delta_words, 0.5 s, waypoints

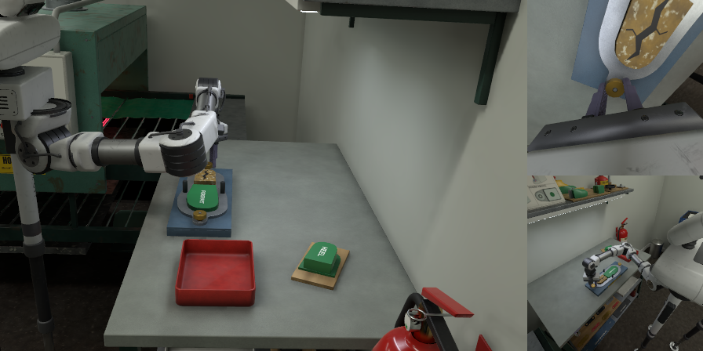R -136 560 1437, 0 100 0, -76 0 -65, 29. Base. Camera 607, 2 38 93, 100 -5 0

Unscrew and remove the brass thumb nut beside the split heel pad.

R left 2 up 1 near 5 ccw 66 tipleft 1 close 13 B500500500
